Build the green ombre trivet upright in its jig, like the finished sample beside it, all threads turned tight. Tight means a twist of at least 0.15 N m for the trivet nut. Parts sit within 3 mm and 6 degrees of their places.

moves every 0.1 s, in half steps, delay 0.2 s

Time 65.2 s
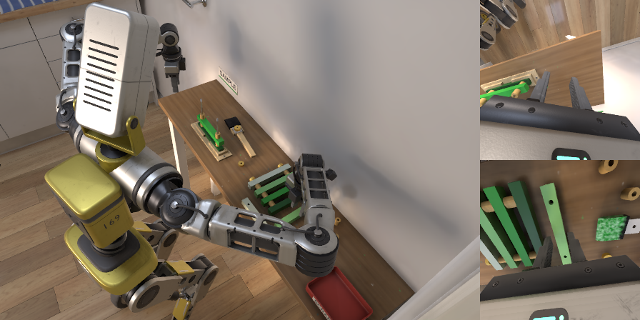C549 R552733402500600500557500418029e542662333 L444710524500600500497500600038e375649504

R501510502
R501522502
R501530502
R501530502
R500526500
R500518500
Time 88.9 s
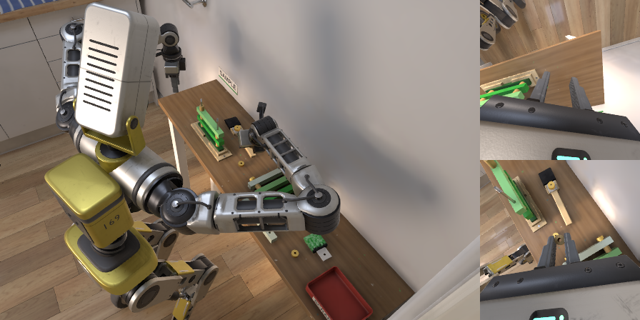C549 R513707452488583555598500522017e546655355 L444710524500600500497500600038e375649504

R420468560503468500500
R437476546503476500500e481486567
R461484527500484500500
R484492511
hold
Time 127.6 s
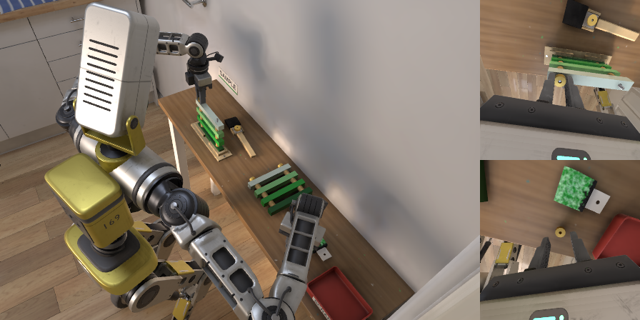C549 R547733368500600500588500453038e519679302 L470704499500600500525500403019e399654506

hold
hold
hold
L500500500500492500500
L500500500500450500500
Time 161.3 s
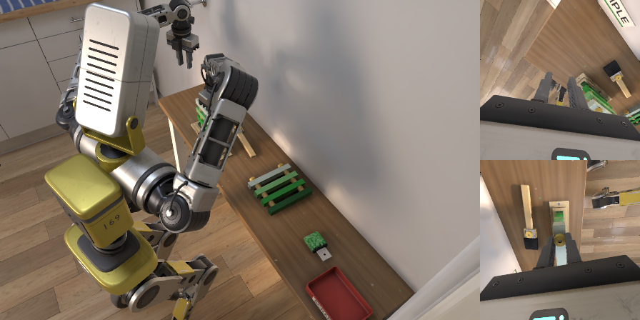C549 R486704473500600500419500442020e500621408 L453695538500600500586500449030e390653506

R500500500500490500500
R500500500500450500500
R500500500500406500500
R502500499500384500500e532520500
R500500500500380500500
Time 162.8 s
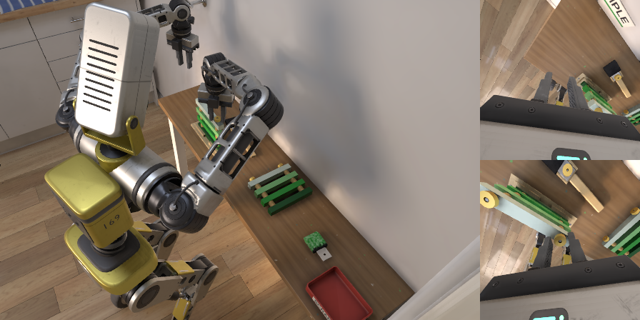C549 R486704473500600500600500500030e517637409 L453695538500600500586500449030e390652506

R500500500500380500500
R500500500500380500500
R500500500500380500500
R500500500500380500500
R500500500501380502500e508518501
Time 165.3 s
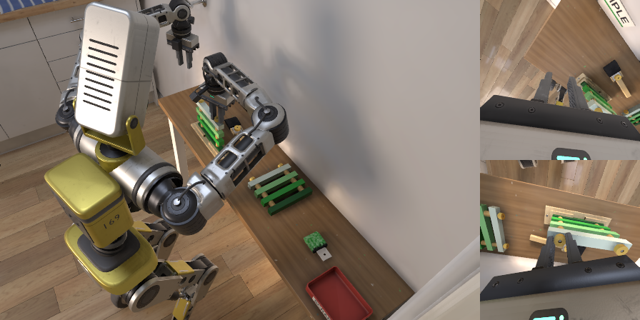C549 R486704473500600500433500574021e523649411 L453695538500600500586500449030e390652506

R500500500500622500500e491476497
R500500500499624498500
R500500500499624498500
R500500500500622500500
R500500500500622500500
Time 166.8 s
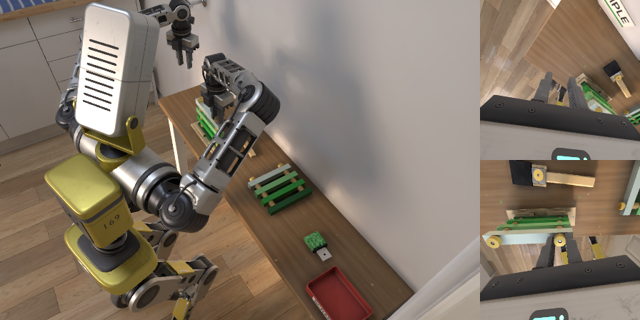C549 R486704473499600500559500419021e514632409 L453695538500600500586500449030e390652506

R500500500499624498500e463468499
R500500500499622498500
R500500500499622498500
R500500500500616500500
R500500500500574500500
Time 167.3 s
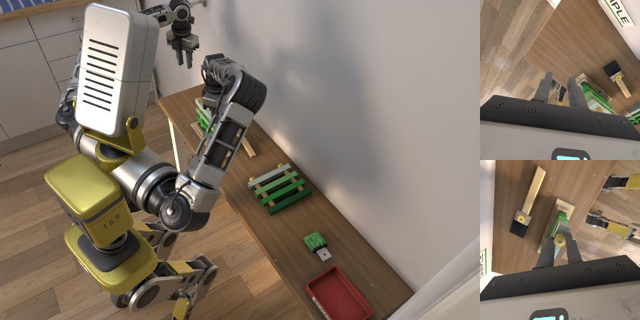C549 R486704473500600500444500417021e504623408 L453695538500600500586500449030e390652506

R500500500500528500510
R500500500500504500509
hold
hold
R500500500500492500500
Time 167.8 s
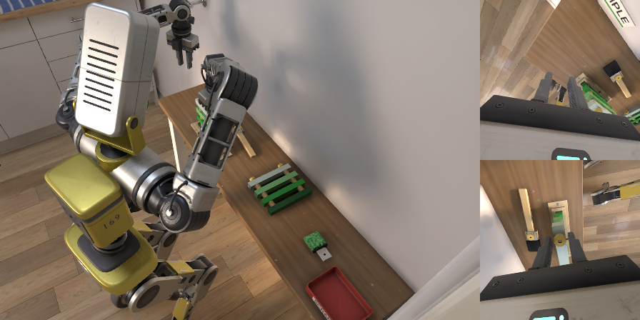C549 R486704473500600500420500440030e501621408 L453695538500600500586500449030e390652506

R500500500500452500500
R500500500500408500500
R500502500500386500500
R500500500500382500500
R500500500500382500500
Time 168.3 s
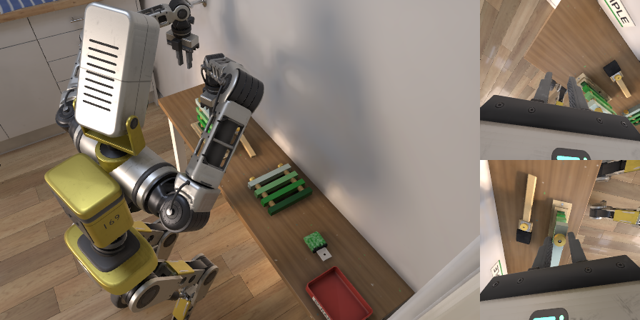C549 R486704473500600500463500407030e506625408 L453695538500600500586500449030e390652506

R500500500500382500500
R500502500500382500500
R500500500500382500500e521524502
R500500500500380500500
R500500500500380500500
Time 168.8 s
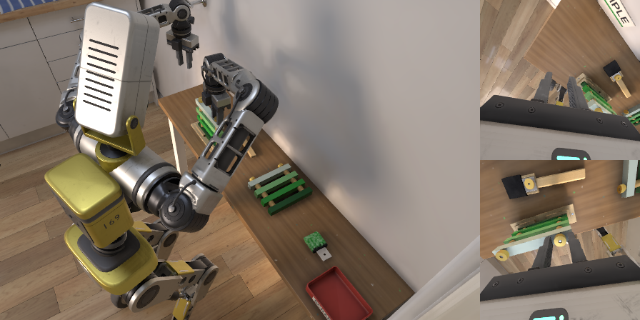C549 R486705473500600500556500417030e513631409 L453695538500600500586500449030e390652506

R500500500500382500500
R500500500500382500500
R500500500498382501500e513520501
R500500500498382501500
R500500500500382500500
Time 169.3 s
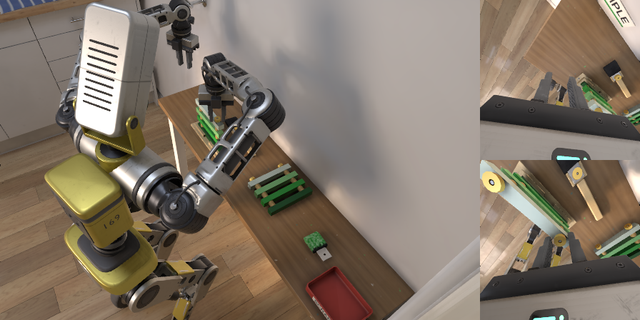C549 R486704473500600500598500521030e518639410 L453695538500600500586500449030e390652506

R500502500500382500500
R500500500501382502500
R500500500500380500500
R500500500500380500500e507518503
R498500501500382500500
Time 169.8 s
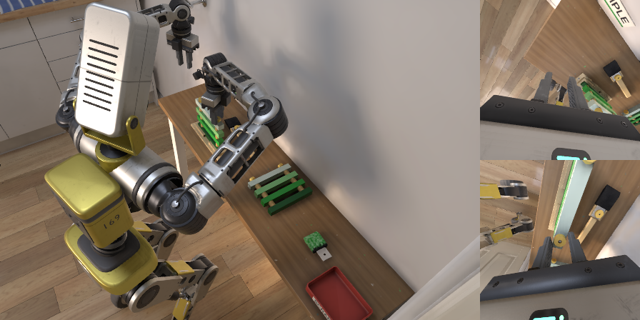C549 R486704473500600500527500596030e521645410 L453695538500600500586500449030e390652506

R500500500500382500500
R500500500500390500500
R500500500500430500500
R500500500500472500500
hold
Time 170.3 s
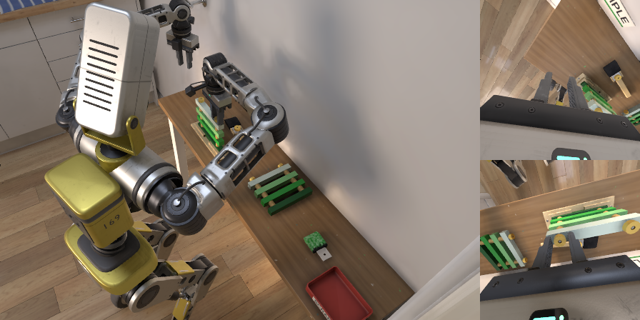C549 R486704473500600500438500579030e523649411 L453695538500600500586500449030e390652506

hold
R500500500500492500470
hold
R500500500500532500500e496488501
R500500500500580500500
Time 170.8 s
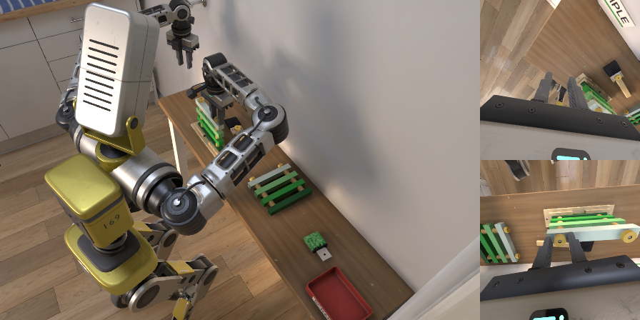C549 R486704473500600500433500575021e523650411 L453695538500600500586500449030e390652506

R500500500500606500500
R500500500500610500500
R500500500500610500500
R500500500500610500500e491478497
R500500500500610500500
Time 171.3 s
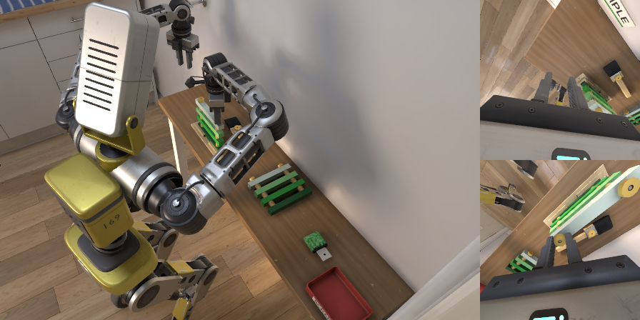C549 R486704473500600500504500600021e522646411 L453695538500600500586500449030e390652506

R500500500500610500500
R500500500500610500500
R500500500500610500500
R500500500500610500500e486474498
R500500500500610500500
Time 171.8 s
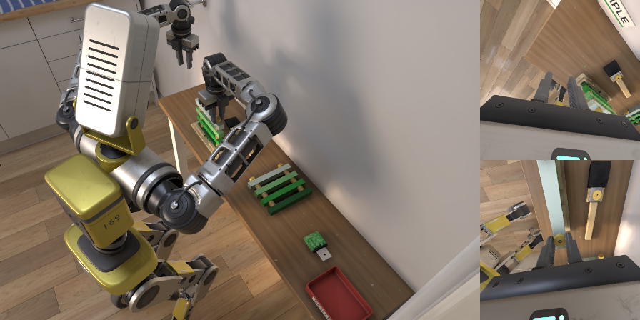C549 R486704473500600500591500541021e519640410 L453695538500600500586500449030e390653506

R500500500500612500500
R500500500500612500500
R500500500499610498500
R500500500499610498500
R500500500500612500500e476472497
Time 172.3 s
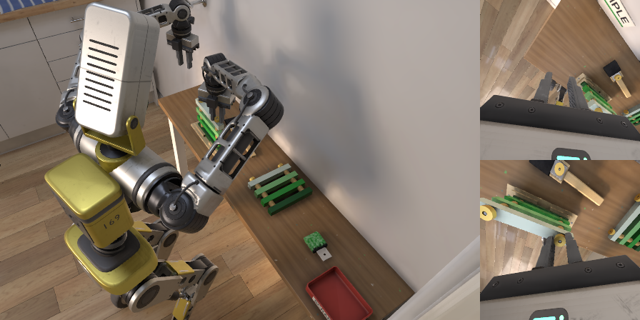C549 R486704473500600500584500445020e515634409 L453695538500600500586500449030e390652506

R500500500500612500500
R500500500500612500500
R500500500500612500500
R500500500500612500500
R500500500499612498500
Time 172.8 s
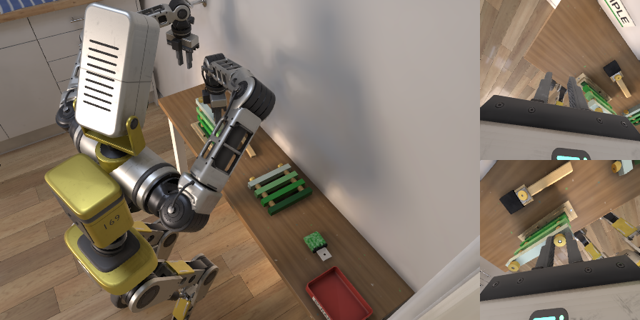C549 R486705473500600500499500400021e509627408 L453695538500600500586500449030e390653506

R500500500499610498500
R500500500500604500500
R500500500500568500500
R500500500500526500509
hold
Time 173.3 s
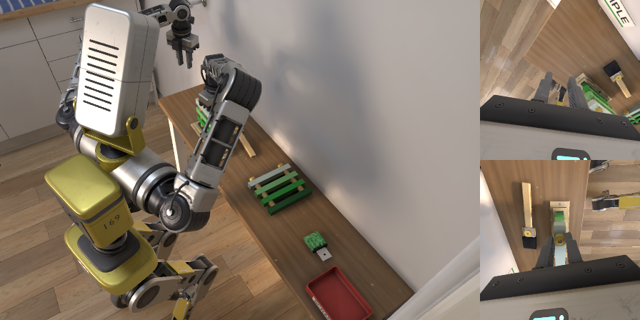C549 R486705473500600500422500437021e502622408 L453695538500600500586500449030e390653506

hold
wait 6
R500502497
hold
R500500500
hold
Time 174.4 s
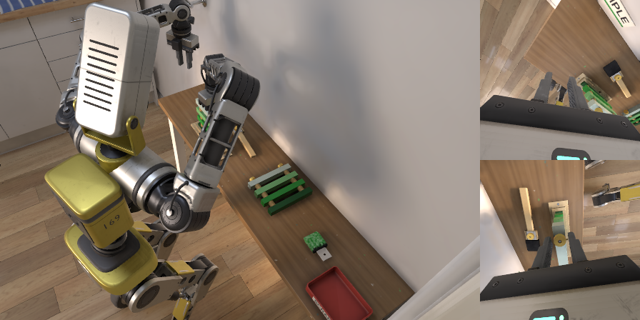C549 R486705473500600500421500439030e502622408 L453695538500600500586500449030e390653506

R502498499
R509486489
R522472472
R541472450
R558480430e535466432
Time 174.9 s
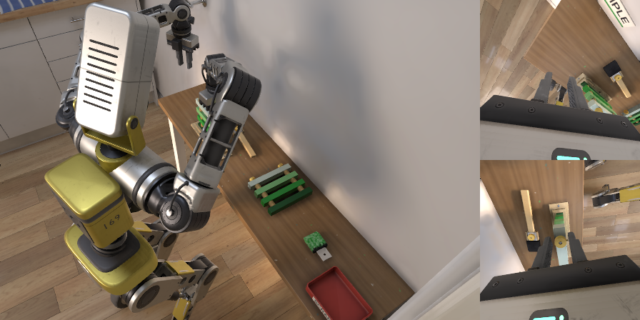C549 R488702470500600500421500439030e503620405 L453695538500600500586500449030e390653506

R569484420
R569484418
R568484419
R564486424
R551490437e536504433
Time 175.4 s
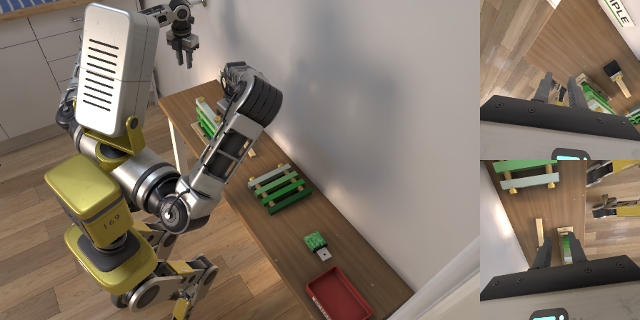C549 R505697450500600501421500439030e514613384 L453695538500600500586500449030e390652506

R538492456e536514450
R520496479e523512474
L500500500
hold
R500500500
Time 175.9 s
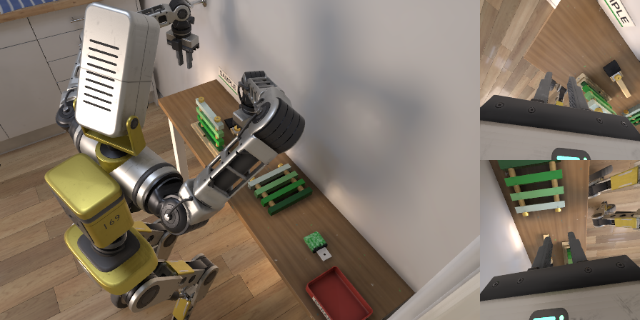C549 R513695440500600500421500439030e521615373 L453695538500600500586500449030e390652506

hold
hold
hold
hold
hold
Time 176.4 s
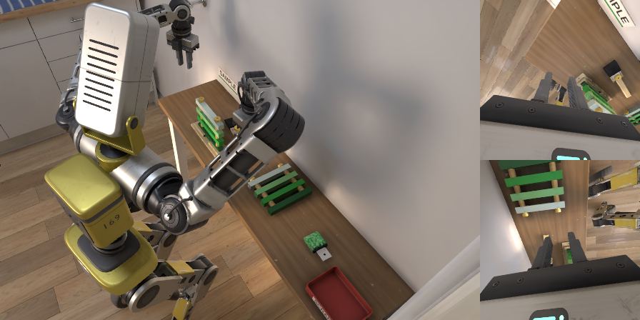C549 R513695440500600500421500439030e521615373 L453695538500600500586500449030e390652506

hold
hold
hold
hold
hold
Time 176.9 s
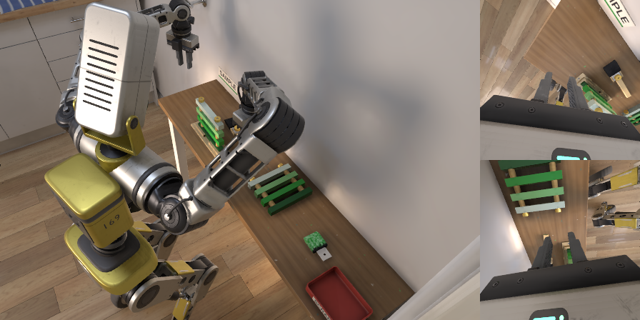C549 R513695440500600500421500439030e521615373 L453695538500600500586500449030e390652506

done
